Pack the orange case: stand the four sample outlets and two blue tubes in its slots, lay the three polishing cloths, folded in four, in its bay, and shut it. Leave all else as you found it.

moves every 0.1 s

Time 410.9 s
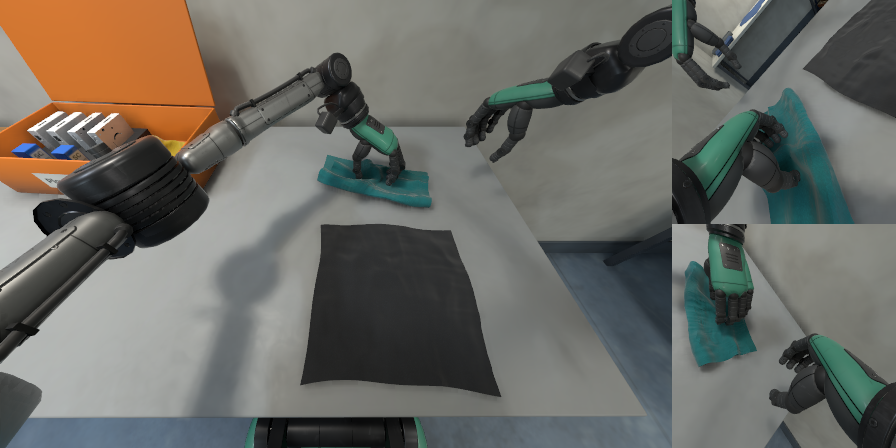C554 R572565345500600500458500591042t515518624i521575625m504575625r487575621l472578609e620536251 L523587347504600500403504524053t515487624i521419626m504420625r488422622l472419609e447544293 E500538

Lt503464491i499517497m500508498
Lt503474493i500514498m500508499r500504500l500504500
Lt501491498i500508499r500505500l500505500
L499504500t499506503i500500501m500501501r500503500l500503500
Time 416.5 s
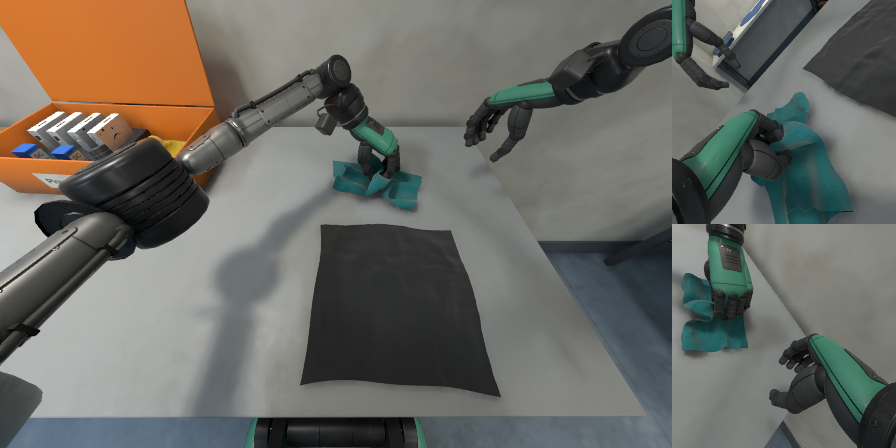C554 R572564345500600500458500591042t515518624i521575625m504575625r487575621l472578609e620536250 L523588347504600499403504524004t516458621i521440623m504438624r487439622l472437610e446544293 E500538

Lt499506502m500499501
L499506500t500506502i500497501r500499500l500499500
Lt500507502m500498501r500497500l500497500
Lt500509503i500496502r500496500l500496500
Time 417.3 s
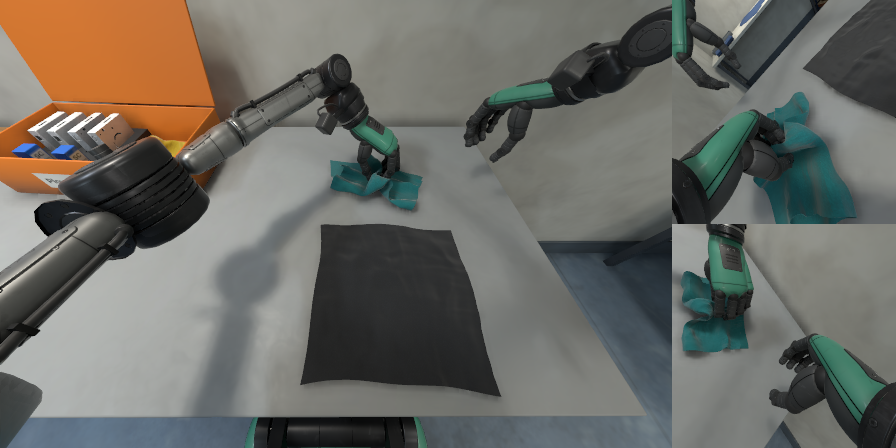C554 R572565345500600500458500591042t515518624i521575625m504575625r487575621l472578609e620536251 L523588348504600500403504524007t516461622i521439624m504438624r487440622l472438610e447544293 E500538

Lt501491497i500504499
L499505500t501488495i500506498m500504499
Lt502485494i500508498m500504499
Lt502483492i499510497m500505499
L498505500t503480490i499511496m500505498l500501500
L498506500t503479489i499513495m500506498r500502500l500502500
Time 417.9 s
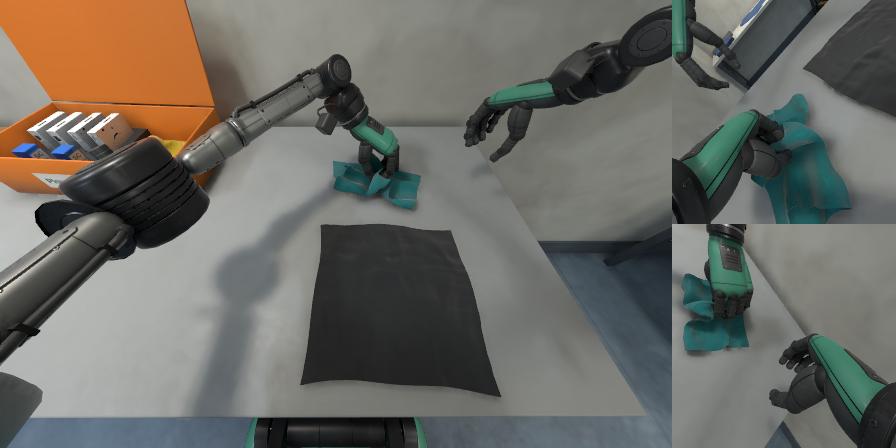C554 R572564345500600500458500591042t515518624i521575625m504575625r487575621l472578609e620536251 L523588347504600499403504524000t516455621i520441624m504442623r487441622l472440610e447544293 E500538

hold
Lt503478488i500514495m501506498
Lt503477488i500515495
hold
L499506500m500506498l500501500
Lt503477488m500507498r500501500
L499505500i499516494
Lt503476487l500501500
Lm501507497r500501500
hold
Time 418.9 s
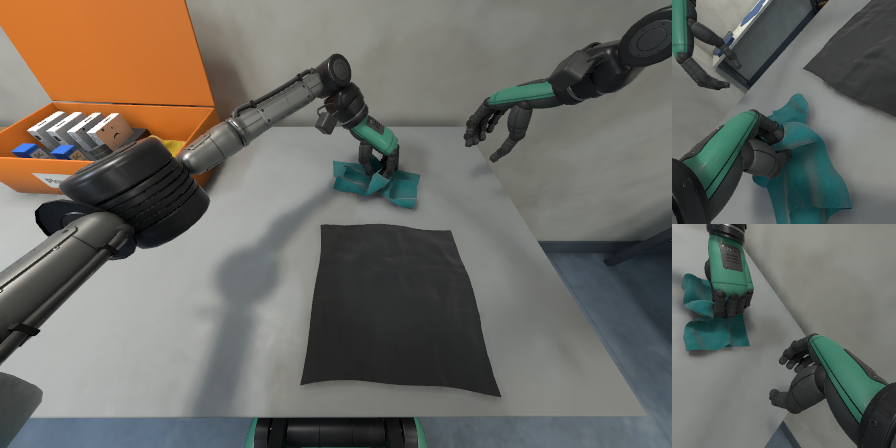C554 R572565345500600500458500591042t515518624i521575625m504575625r487575621l472578609e620536250 L523587347504600499403504523000t516455621i521441624m504443624r487444622l472443610e447544293 E500538

hold
L499506500
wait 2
L499501500
L499500499
L499496499500499501500i499517494
L499491499t503476487m500508497
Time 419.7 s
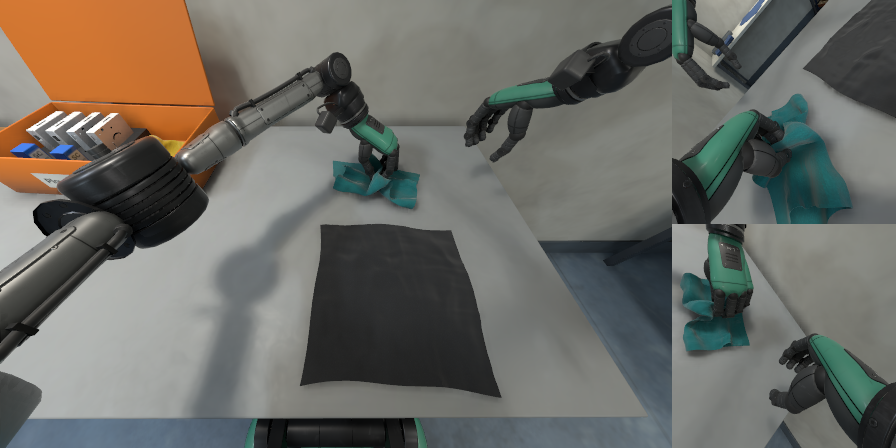C554 R572565345500600499458501591042t515518624i521575625m504575625r487575621l472578609e620536250 L523587347503600499403503523000t516455621i521441624m505443624r487445622l472443610e446544292 E500538

L499484498500498501500r500501500l500501500
L499481498i499518493
L499480499500498501500t504477488
L499480499m500508496
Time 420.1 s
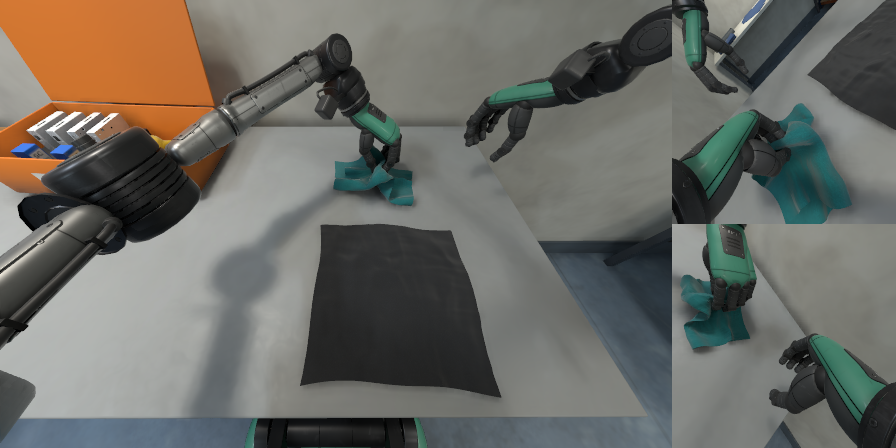C554 R572564345500600500458500591042t515518624i521575625m504575625r487575621l472578609e620536250 L522580347502600499402502521000t516453620i522440625m504443625r487446622l472444610e445541293 E500538

L499480498500499501500r500501500
L499480498500498501500t503477487m500509496l500501500
L499481498500498502500i497519492
L499481498
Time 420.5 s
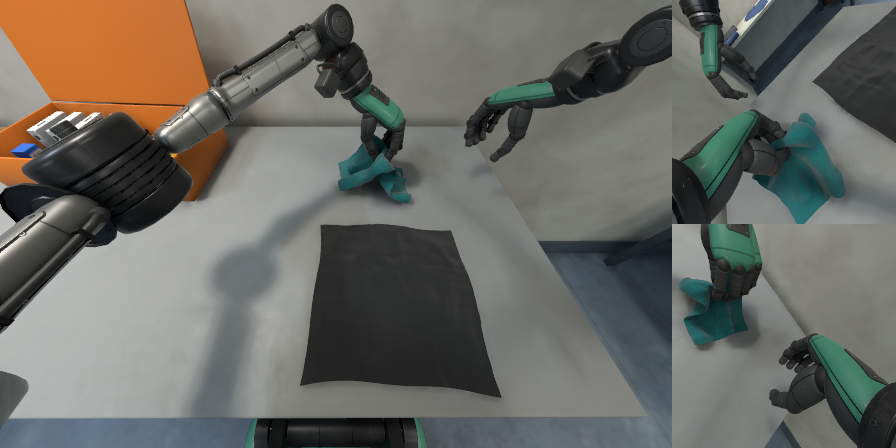C554 R572565345500600500458500591042t515518624i521575625m504575625r487575621l472578609e620536250 L522572346500600499402500519000t516452621i522440625m503444625r487446622l472445610e444538293 E500538

L498481497500498501500
L497481496500496500500
L495482496500494500500e486491500
L495482495500494500500
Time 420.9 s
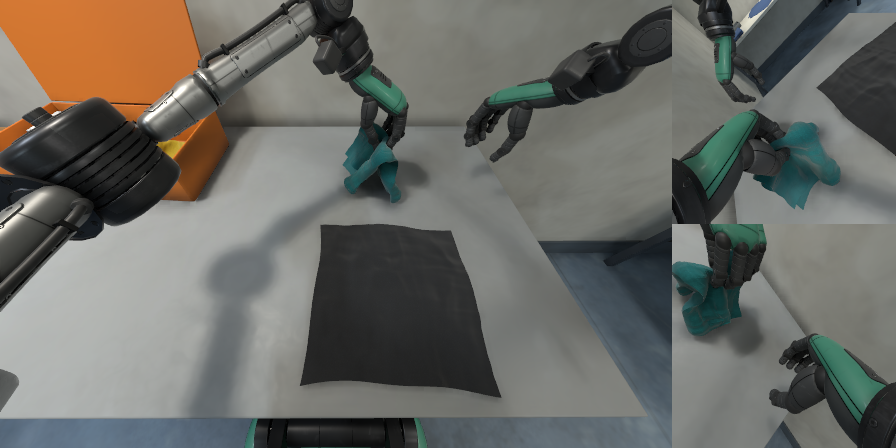C554 R572565345500600500458500591042t515518624i521575625m504575625r487575621l472578609e620536250 L520565345499600500401499514000t515452621i520440625m503444625r487447622l472445610e441535294 E500538

L494482495500494500500
L494482494500494500500
L494482494500493500500
L494483494500493500500
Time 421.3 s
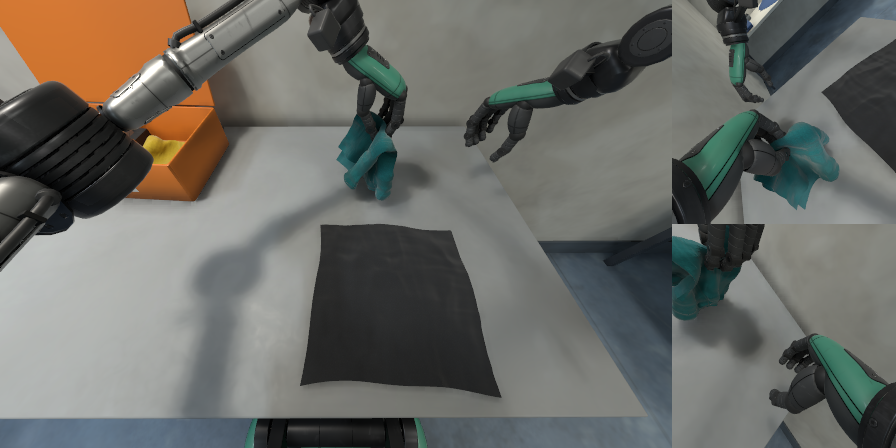C554 R572565345500600500458500591042t515518624i521575625m504575625r487575621l472578609e620536250 L518558343499600500400499506000t515452621i520440625m503444625r487447622l472445610e435532293 E500538

L494484495500494500500
L495486496500496500500
L496490497500497500500
L498494498500498500500
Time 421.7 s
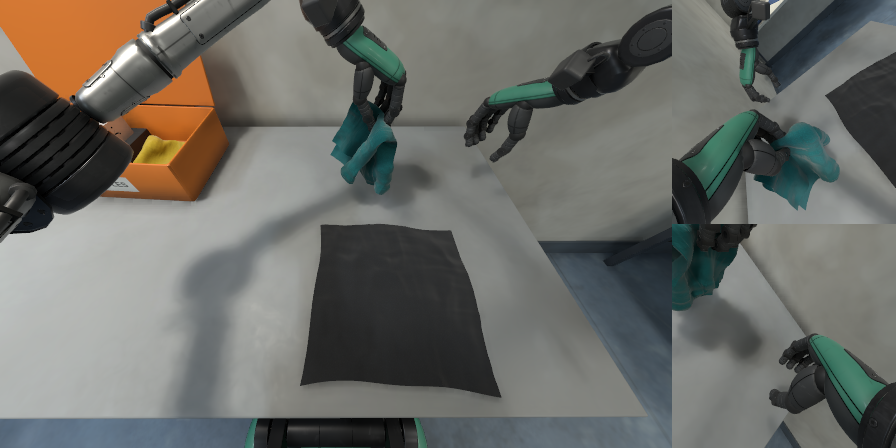C554 R572565345500600500458500591042t515518624i521575625m504575625r487575621l472578609e620536250 L516552341499600500400499498000t515452620i520440625m503444625r487447622l472445610e432530293 E500538

L499497499
hold
hold
hold
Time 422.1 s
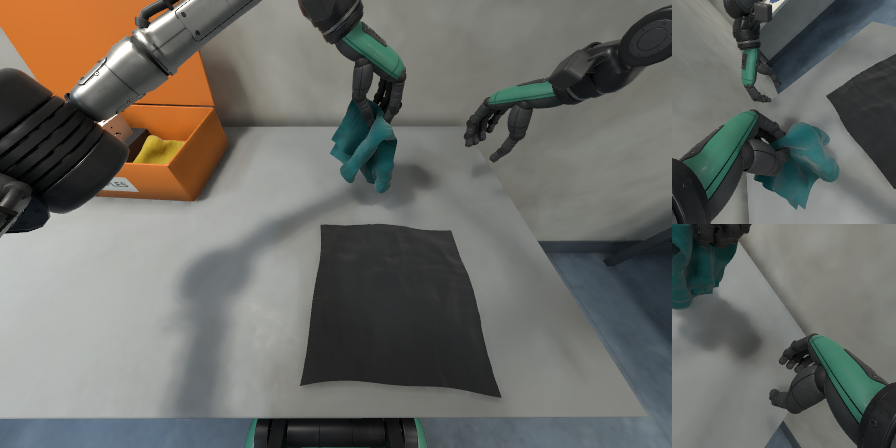C554 R572565345500600500458500591042t515518624i521575625m504575625r487575621l472578609e620536250 L516551341499600500400499497000t515452620i520440625m503444625r487447622l472445610e432530293 E500538

hold
hold
hold
hold
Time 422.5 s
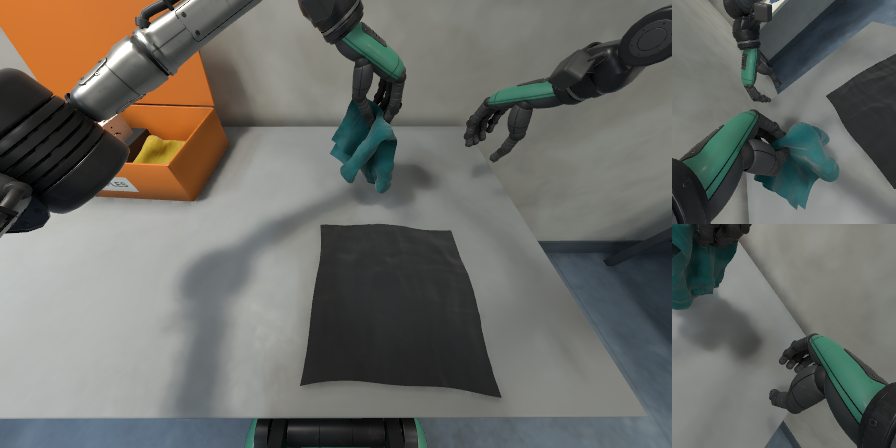C554 R572565345500600500458500591042t515518624i521575625m504575625r487575621l472578609e620536250 L516551341499600500400499497000t515452620i520440625m503444625r487447622l472445610e432530293 E500538

L496497499500498500500
L492495498500496500500
L486491497500493499500
L481488497500491499500
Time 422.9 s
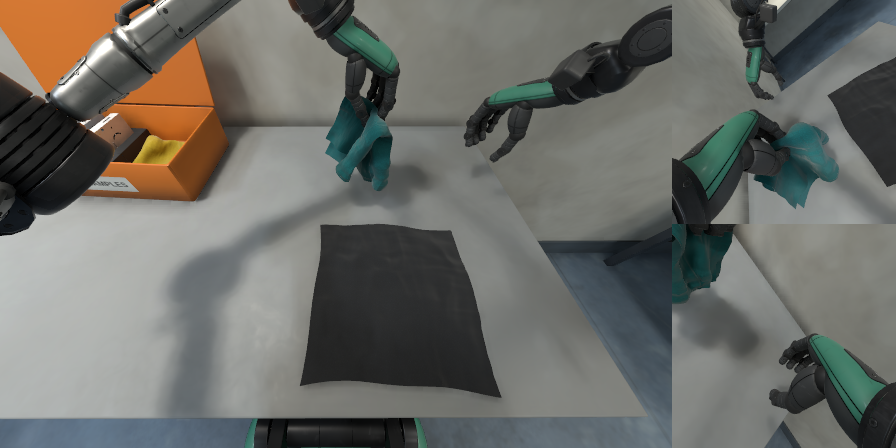C554 R572565345500600500458500591042t515518624i521575625m504575625r487575621l472578609e620536250 L512549340500600500400500490000t515452620i520440625m503444625r487447622l472445610e428530292 E500538

L476485496500488500500
L473483495500487500500
L471481495500486500500e472491490
L470481496500486500500e473490489
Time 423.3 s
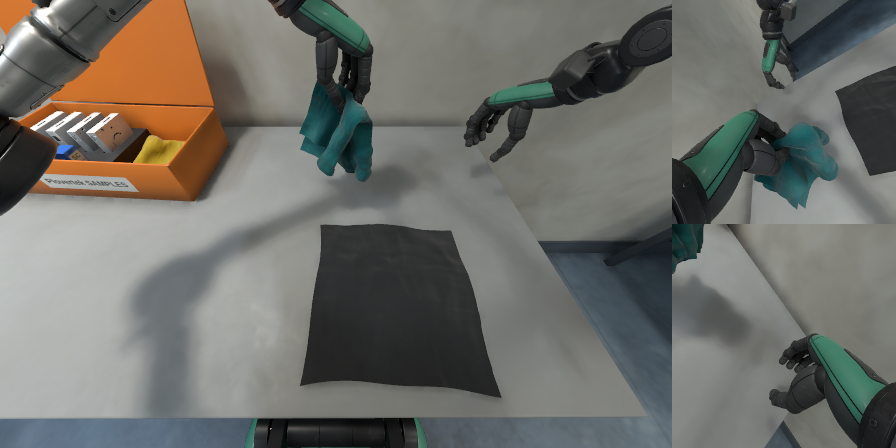C554 R572565345500600500458500591042t515518624i521575625m504575625r487575621l472578609e620536250 L501542338500600500404500472000t515452620i520440625m503444625r487447622l472445610e417528289 E500538

L470482496500486500500e474491488
L470483495500486500500
L470484496500486500500
L470485497500486500500
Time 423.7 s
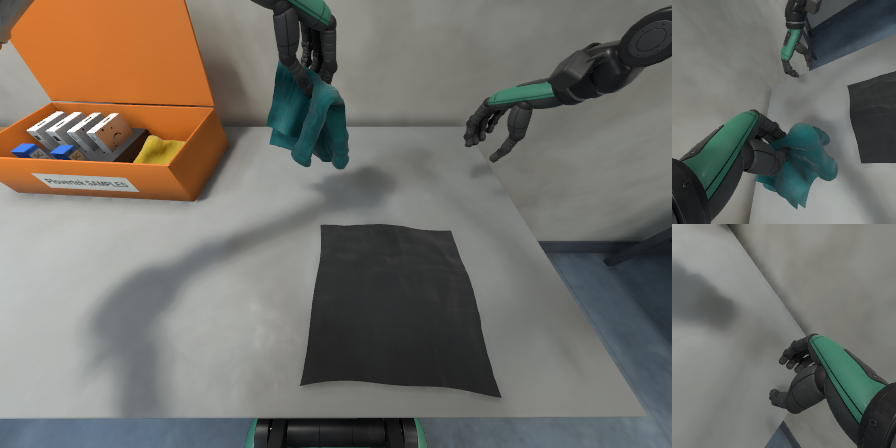C554 R572565345500600500458500591042t515518624i521575625m504575625r487575621l472578609e620536250 L489536337500600500411500454000t515452620i520440625m503444625r487447622l472445610e407525284 E500538

L469487498499486500500
L469488498500487500500
L468490499500488500500
L467492500500489500500
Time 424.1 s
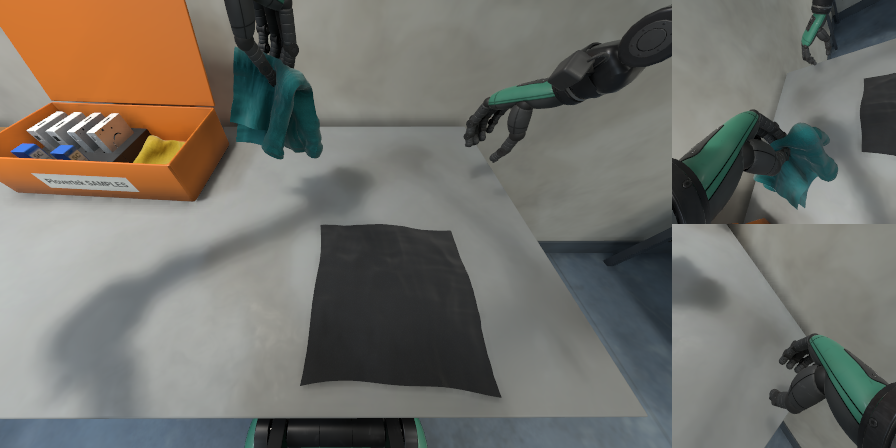C554 R572565345500600500458500591042t515518624i521575625m504575625r487575621l472578609e620536250 L476531337500600500421500439000t515452620i520440625m503444625r487447622l472445610e399524279 E500538

L466493501500490500500e482498485
L466495502500490500500e483498485
L466497502500490500500e484499485
L466497502500490500500e485498484
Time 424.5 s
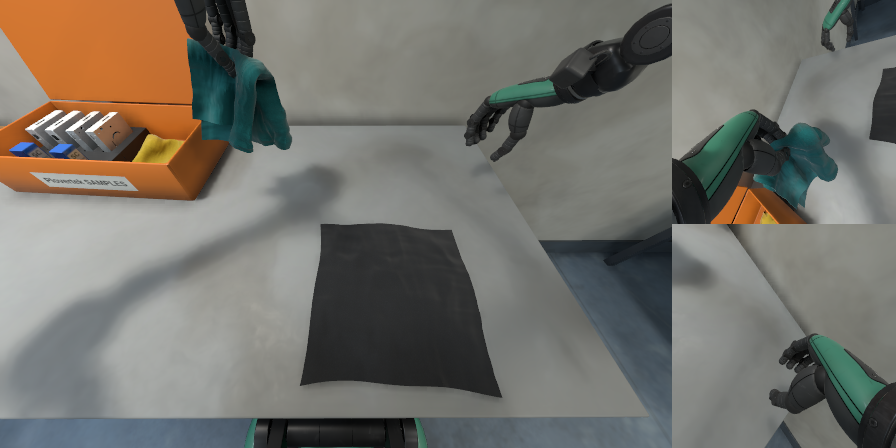C554 R572564345500600500458501591042t515518624i521575625m504575625r487575621l472578609e620535250 L462529337501600500431501428000t515452620i520440625m503444625r487447622l472445610e392523272 E500538

L465497503500490500500
L465498503500490500500
L465500503499490501500
L465499504500490501500
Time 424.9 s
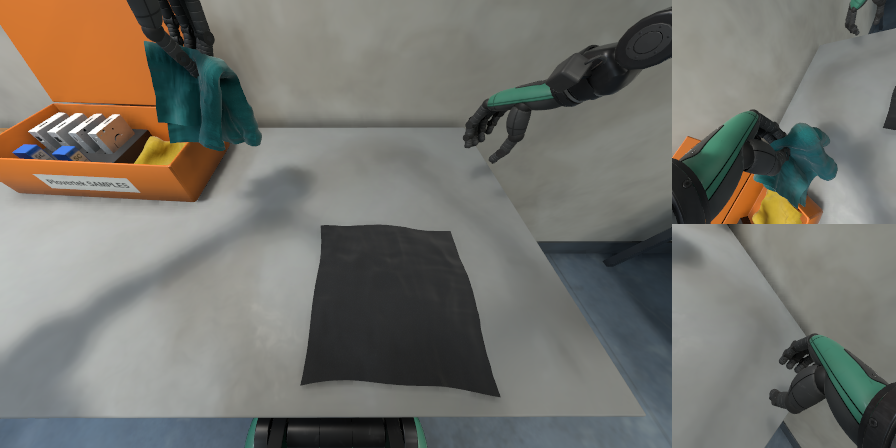C554 R572565345500600500458501591042t515518624i521575625m504575625r487575621l472578609e620536250 L448529339500600500441500419000t515452620i520440625m503444625r487447622l472445610e386524266 E500538

L465499504500490500500
L465499504500490500500
L465499503500489500500
L465498503500489501500
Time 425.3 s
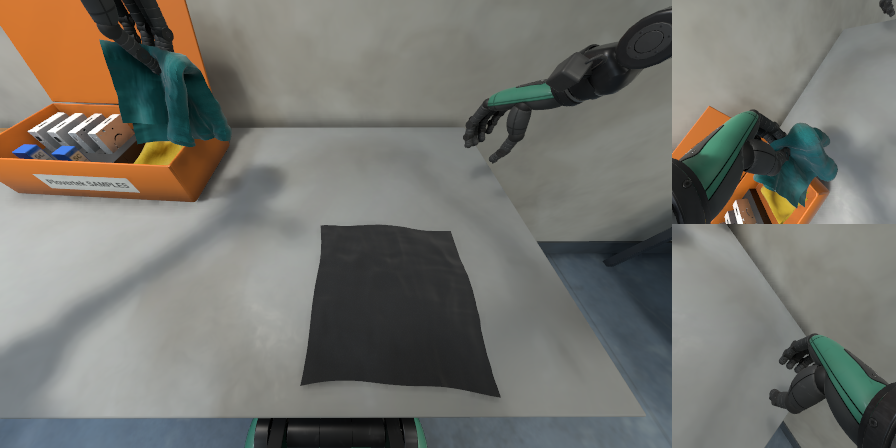C554 R572565345500600500458500591042t515518624i521575625m504575625r487575621l472578609e620536250 L434529341501600500454500411000t515452620i520440625m503444625r487447622l472445610e382525261 E500538

L465499503500490500500
L465499504500490500500
L465499504500490500500
L465499503500490501500
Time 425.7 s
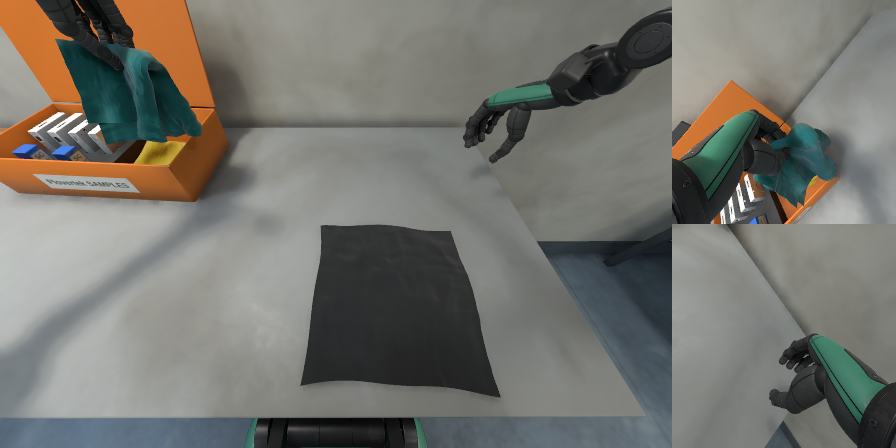C554 R572565345500600500458500591042t515518624i521575625m504575625r487575621l472578609e620536250 L421529343501600500465500406000t515452620i520440625m503444625r487447622l472445610e380525257 E500538

L465499503500490501500e495497491
L465499503500490500500e495497490
L466498504500490500500
L466498503501490500500
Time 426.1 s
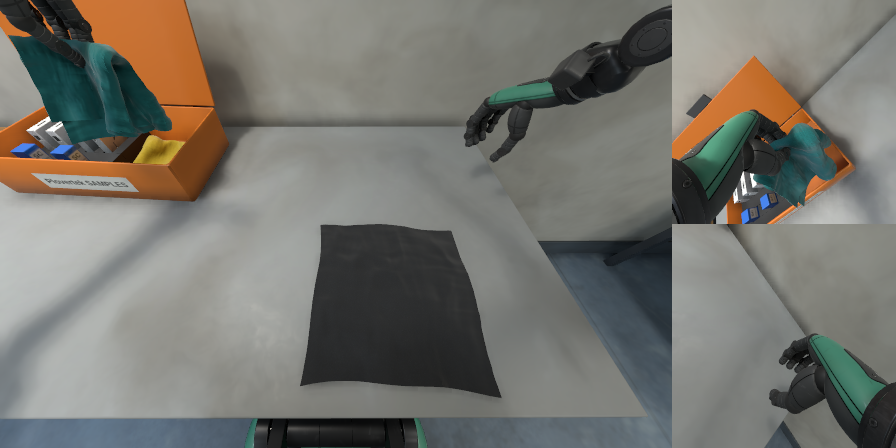C554 R572565345500600500458500591042t515518624i521575625m504575625r487575621l472578609e620536250 L406528344500600500481500402000t515452620i520440625m503444625r487447622l472445610e378524253 E500538

L469499503500491501500
L474499502500492501500
L481499502500494501500
L487499501500496500500
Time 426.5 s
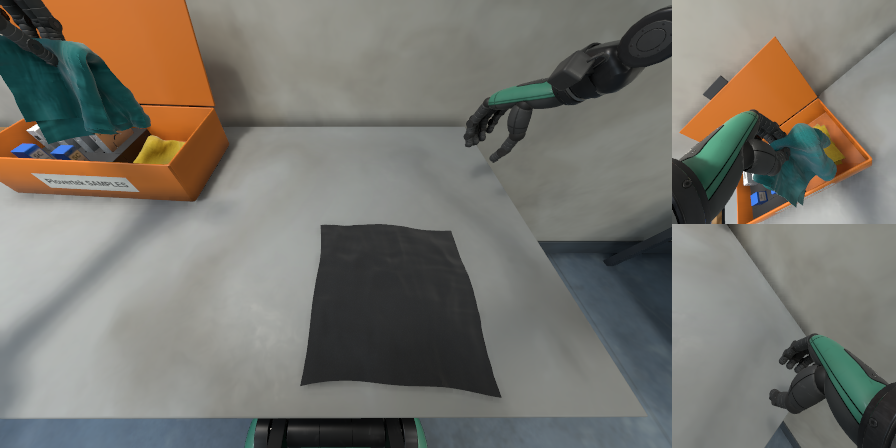C554 R572565345500600500458500591042t515518624i521575625m504575625r487575621l472578609e620536250 L397528345500600500490500401000t515452620i520440625m503444625r487447622l472445610e377524252 E500538

L493500500500498500500
L498500500
hold
hold
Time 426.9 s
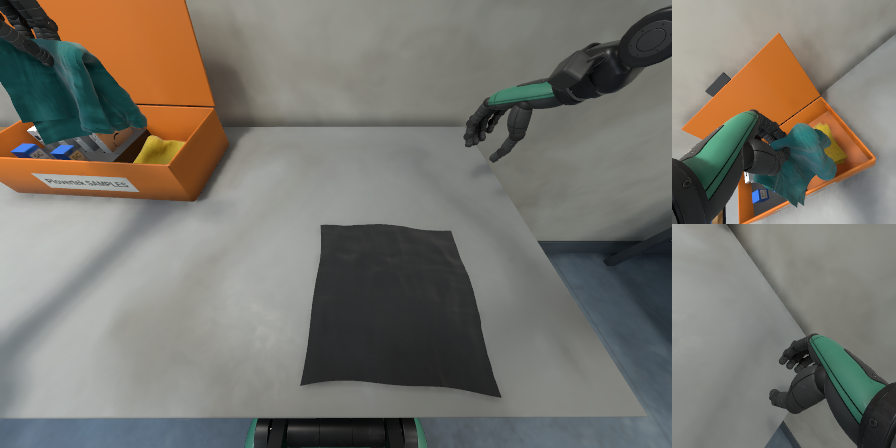C554 R572565345500600500458500591042t515518624i521575625m504575625r487575621l472578609e620536250 L395528346500600500492500400000t515452620i520440625m503444625r487447622l472445610e377524252 E500538

hold
hold
hold
L501500501
L502501503
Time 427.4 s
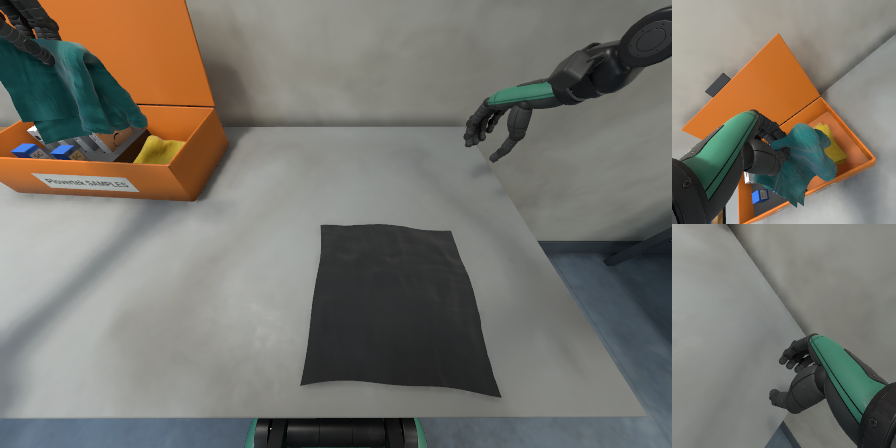C554 R572565345500600500458500591042t515518624i521575625m504575625r487575621l472578609e620536250 L395528346500600500492500400000t515452620i520440625m503444625r487447622l472445610e377524252 E500538

L503503506
L504504508
L505505510
L505506511
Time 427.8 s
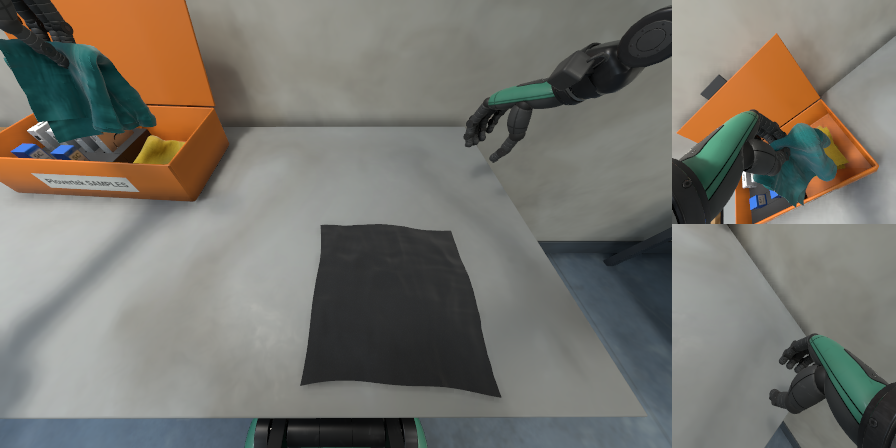C554 R572565345500600500458500591042t515518624i521575625m504575625r487575621l472578609e620536250 L397530349500600500492500400000t515452620i520440625m503444625r487447622l472445610e378524254 E500538

L505507512501500500500
L505508511
L505509509
L504510507
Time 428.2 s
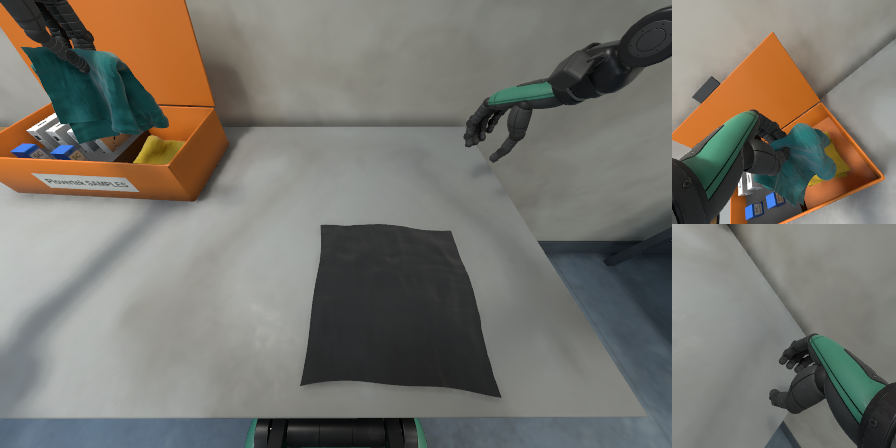C554 R572565345500600500458500591042t515518624i521575625m504575625r487575621l472578609e620536250 L399534354500600500492500400000t515452620i520440625m503444625r487447622l472445610e380525257 E500538

L503511505
L502513503
L501514501
L500514500
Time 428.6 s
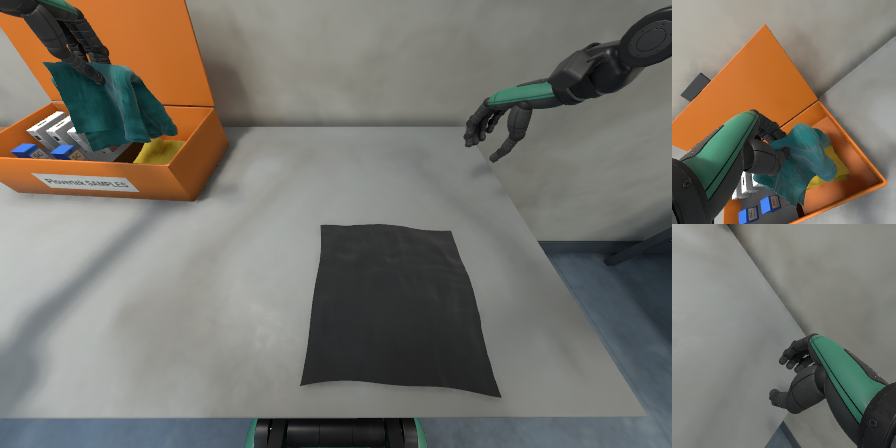C554 R572565345500600500458500591042t515518624i521575625m504575625r487575621l472578609e620536250 L400539355500600501492501400000t515452620i520440625m503444625r487447622l472445610e380527257 E500538

L499515500
L499516499
L500515499
L500515498
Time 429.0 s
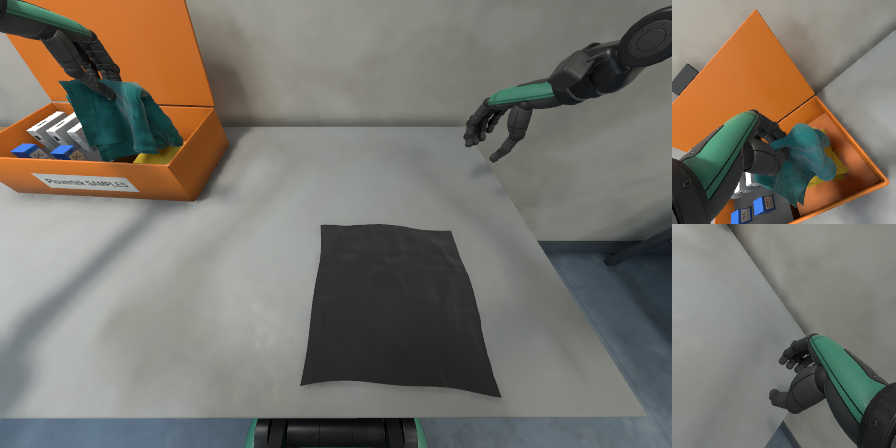C554 R572565345500600500458500591042t515518624i521575625m504575625r487575621l472578609e620536250 L399545355500600501492501400000t515452620i520440625m503444625r487447622l472445610e378529255 E500538

L500514497
L500514495e496501492
L500512493e495499490
L499511491
